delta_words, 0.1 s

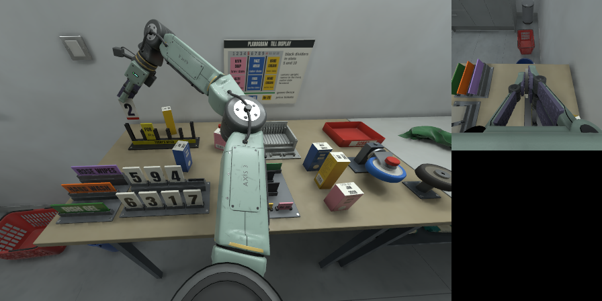R -367 212 546, -72 70 -5, -6 1 100, 5. Base. Camera 453, 0 65 76, 100 0 0

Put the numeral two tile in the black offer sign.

R left 26 down 14 away 24 tipaway 1 cw 1 close 5 B500500500
